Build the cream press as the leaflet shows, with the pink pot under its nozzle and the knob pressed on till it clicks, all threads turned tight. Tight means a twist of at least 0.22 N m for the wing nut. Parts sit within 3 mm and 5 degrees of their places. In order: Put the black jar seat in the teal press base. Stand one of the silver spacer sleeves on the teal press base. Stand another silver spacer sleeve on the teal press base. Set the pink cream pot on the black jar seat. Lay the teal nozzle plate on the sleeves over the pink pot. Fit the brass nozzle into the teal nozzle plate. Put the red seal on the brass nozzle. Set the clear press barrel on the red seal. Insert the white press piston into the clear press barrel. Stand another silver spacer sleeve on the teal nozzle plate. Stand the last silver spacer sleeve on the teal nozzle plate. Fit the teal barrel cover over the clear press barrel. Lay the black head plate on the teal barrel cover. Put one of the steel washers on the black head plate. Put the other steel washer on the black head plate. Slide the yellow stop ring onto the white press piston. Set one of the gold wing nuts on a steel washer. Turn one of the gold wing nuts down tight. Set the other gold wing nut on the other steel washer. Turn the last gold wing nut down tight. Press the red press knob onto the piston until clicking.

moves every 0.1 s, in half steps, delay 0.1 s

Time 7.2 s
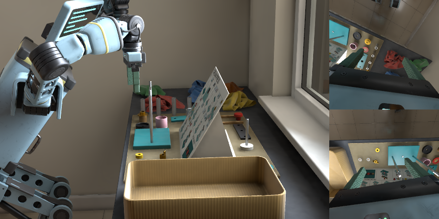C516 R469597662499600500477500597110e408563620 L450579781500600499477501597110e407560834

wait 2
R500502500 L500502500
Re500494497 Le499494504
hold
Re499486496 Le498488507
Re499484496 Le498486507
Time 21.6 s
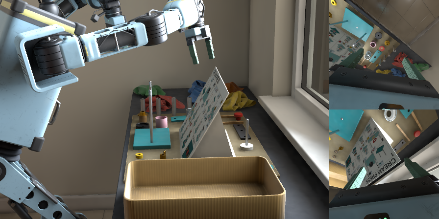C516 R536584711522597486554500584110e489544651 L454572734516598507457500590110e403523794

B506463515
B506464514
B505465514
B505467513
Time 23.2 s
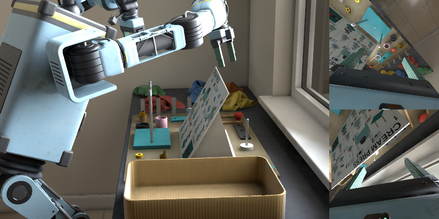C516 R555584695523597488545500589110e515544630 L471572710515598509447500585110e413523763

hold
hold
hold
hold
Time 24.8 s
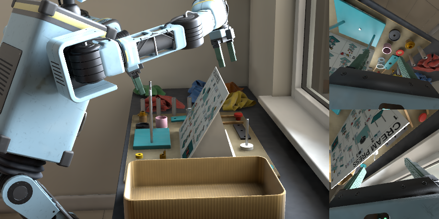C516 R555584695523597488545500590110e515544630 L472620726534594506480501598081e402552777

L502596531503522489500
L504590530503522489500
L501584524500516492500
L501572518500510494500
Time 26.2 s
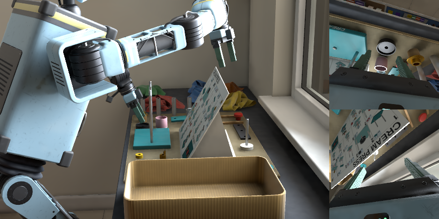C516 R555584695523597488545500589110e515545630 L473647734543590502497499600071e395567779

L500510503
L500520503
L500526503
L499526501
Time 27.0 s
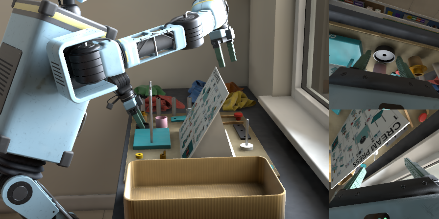C516 R555584695523597488545500590110e515545630 L472656735543590502498499600071e396572778

hold
hold
L500502500500498500478
hold
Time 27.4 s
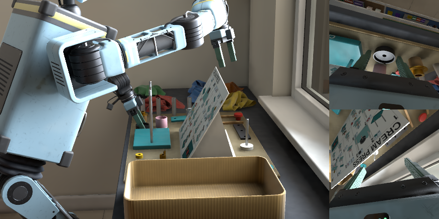C516 R555584695523597488545500590110e515545630 L473656735543590502497499600071e396571778

hold
hold
hold
hold
L499488499
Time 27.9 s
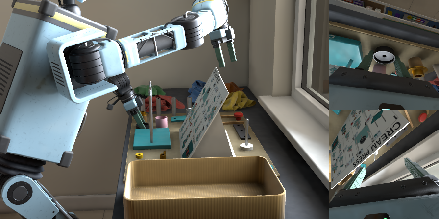C516 R555584695523597488545500589110e515545630 L473656735543590502497499600057e397572778

L496478493
L493468476
L488462456
L485466433
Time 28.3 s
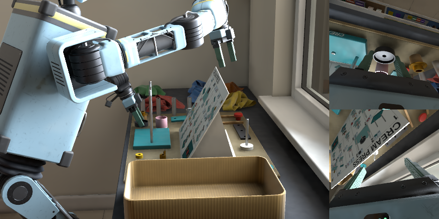C516 R555584695523597488545500589110e515545630 L471649730543590502497499600057e397570778

L484476415
L498484407e571512475
L514488408e587512463
L535494413
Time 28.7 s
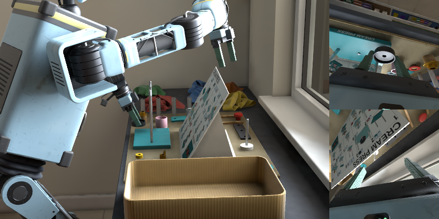C516 R555584695523597488545500590110e515544630 L471645711543590502496499600057e411572773

L552500421500502500500
L553506437
L546510453
L530512471
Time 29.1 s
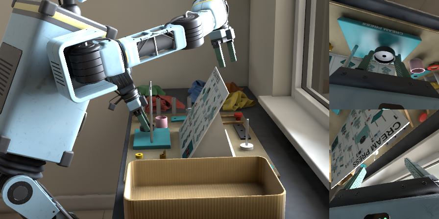C516 R555584695523597488545500589110e515544630 L482646696543590502497500600057e427576763

L514510486
L506506497
L500504500
hold
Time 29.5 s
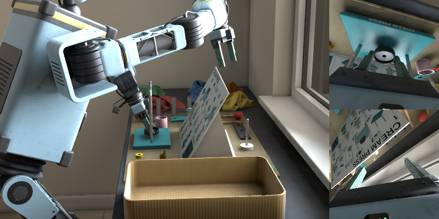C516 R555584695523597488545500590110e515544630 L484648695543590501497500600057e429577761

hold
L500502500
L501506499500498500500
L501512499
L501514499
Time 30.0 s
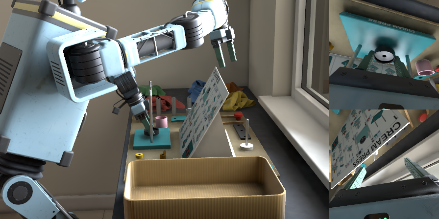C516 R555584695523597488545500590110e515544630 L484649694543590502496500600057e429578761

L500512500
L500510500
hold
hold
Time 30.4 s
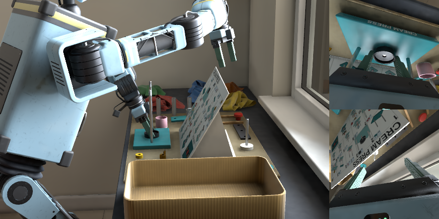C516 R555584695523597488545500590110e515544630 L484651694543590502496500600057e429579760

L500502500500500500512
hold
hold
hold
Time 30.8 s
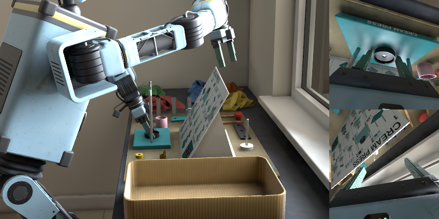C516 R555584695523597488545500589110e515544630 L484651695543590502496500600069e429580760

L500498500
L497490500
L493478501
L477468503500498500497
L462466509501494499494
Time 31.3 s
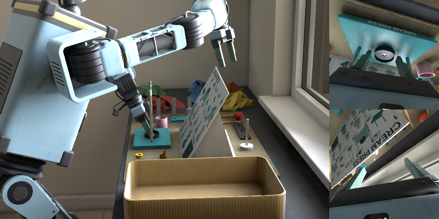C516 R555584695523597488545500590110e515544630 L483648695543590502496500600069e428577762

L450470529501488496500
L450478549500486494495
L466482575502482493500
L485480593503480494496e427472546
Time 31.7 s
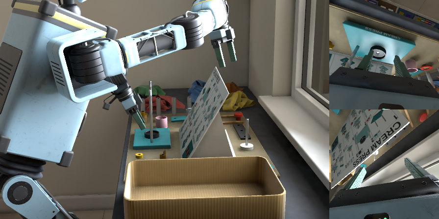C516 R555584695523597488545500590110e515544630 L473642702546589506488500599058e417575769

L497478600503480494500e424466543
L500480600501482496495e422470537
L501480602501484496500e419474531
L501478602502484493496e420476524
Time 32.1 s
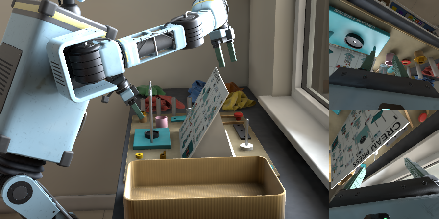C516 R555584695523597488545500590110e515544630 L471638724548587514474499596049e400568777

L501478602502484493500
L501480602503484494496
L503478603503484494500
L503478603503484494496
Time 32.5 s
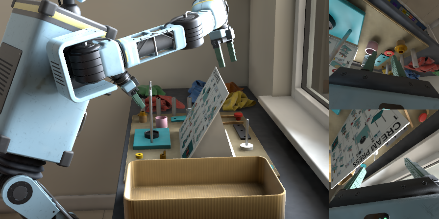C516 R555584695523597488545500590110e515544630 L471633746550584522462498593041e385564781

L501478602503482494500
L502480599502482493497
L502490588502484493500e469490500
L500500572501488496500
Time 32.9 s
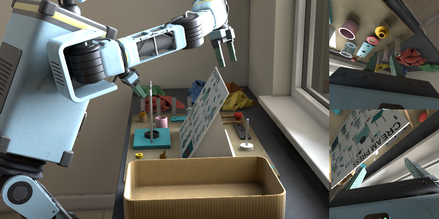C516 R555584695523597488545500590110e515544630 L471629768550581529451499587034e375562781

L502508545501494499500
L500512523
hold
hold
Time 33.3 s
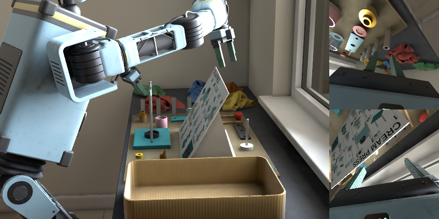C516 R555584695523597488545500589110e515544630 L471631777550581532447499585034e373563781

L500500500
hold
L500502500
L500506500
L500514500
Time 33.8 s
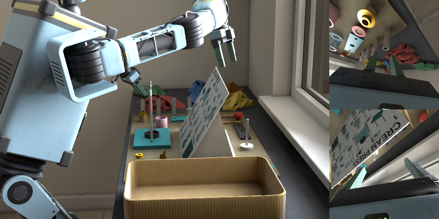C516 R555584695523597488545500590110e515544630 L471631777550581532447499585034e373563781

L500524500501498499500
L500532500
L500536500
L501532501
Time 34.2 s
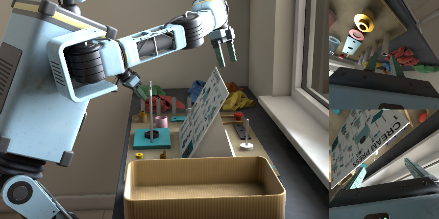C516 R555584695523597488545500590110e515544630 L471637777550580533447499585034e375565781

L500526500
L500516500
hold
L500502500
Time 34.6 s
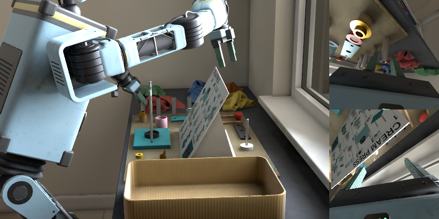C516 R555584695523597488545500590110e515544630 L471641777550580533447499585034e376567781

L500500500500500500477
hold
hold
hold
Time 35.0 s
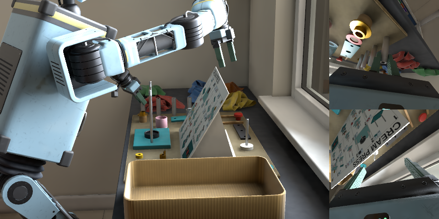C516 R555584695523597488545500590110e515544630 L471641777550580533447499585018e376567781

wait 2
L500488500500500500490
L500472500
L500450492
L503434480
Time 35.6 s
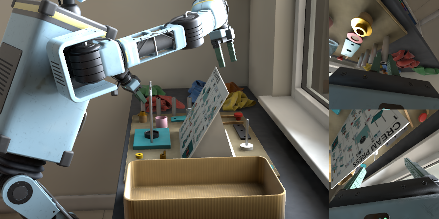C516 R555584695523597488545500589110e515544630 L471637777550580533447499585018e374565781

L508422462e507470502
L509420444e523466500
L511420428
L515422421
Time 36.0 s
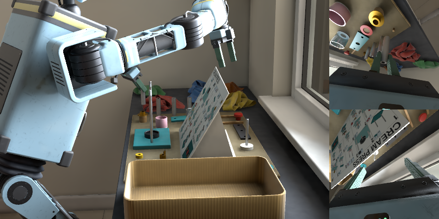C516 R555584695523597488545500589110e515544630 L473621767550580533447499585018e378559781

L515424418
L515424418
L515422418
L515422418e570446483
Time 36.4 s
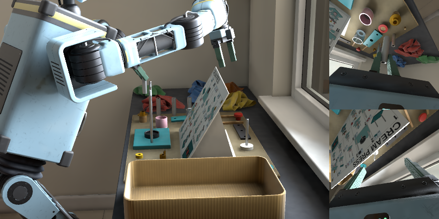C516 R555584695523597488545500589110e515544630 L476604749550580532447500585018e391551780

L515422418
L515426418
L517432414
L517448411
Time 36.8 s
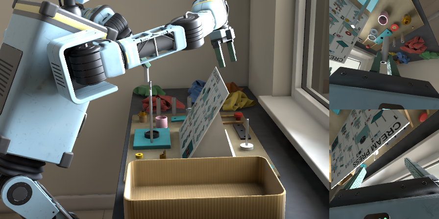C516 R555584695523597488545500589110e515545630 L480587731551580532447500585018e407539773

L515472415
L514494428
L508508453
L503510477
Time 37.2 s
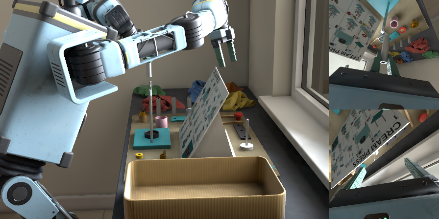C516 R555584695523597488545500589110e515545630 L483582714551580531447501585018e420535765

L502508493
hold
hold
hold
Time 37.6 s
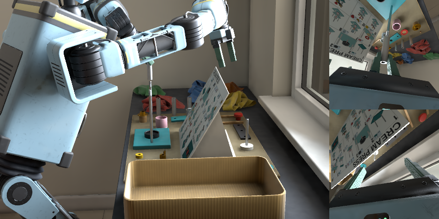C516 R555584695523597488545500590110e515545630 L483584712551580531447501585018e421535764

L500504500501502501500
L500506500500502503500
L500510500
L500512500
L500510500
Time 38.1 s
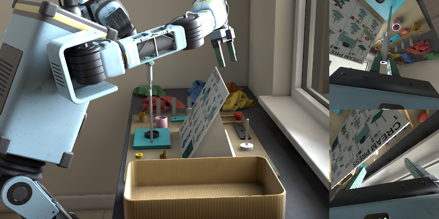C516 R555584695523597488545500590110e515545630 L483585712550581531448500585018e422536764

L499506499
hold
L500502500
hold
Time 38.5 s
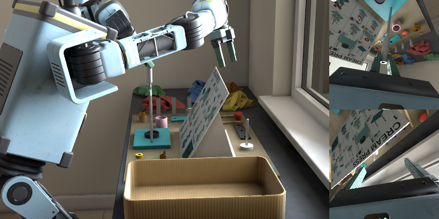C516 R555584695523597488545500589110e515545630 L483586712550581531447500585018e422537764

hold
L500516500
L500538500e507516502
L500562500e514528500
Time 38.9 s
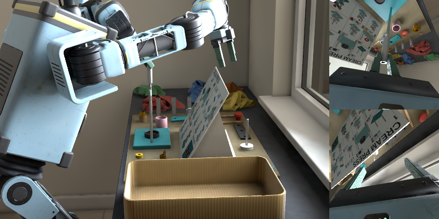C516 R555584695523597488545500589110e515545630 L483589712550581531447500585018e423539764

Re500500500 L500578500e516538499
L499588499
L500584500500500500500
L500584500
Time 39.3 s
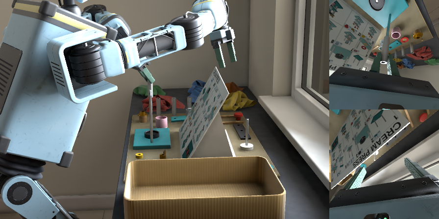C516 R555584695523597488545500590110e515545630 L484606712550581531447500585018e426548764

L500586500
L500584500
L500584500
L499576499
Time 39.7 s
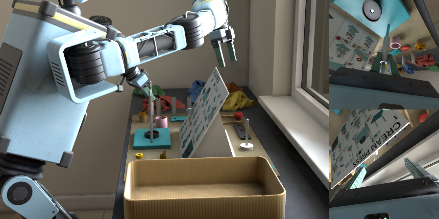C516 R555584695523597488545500590110e515545630 L484624712550581531447500585018e429560764

L499564499
L500542500
L500522500
hold
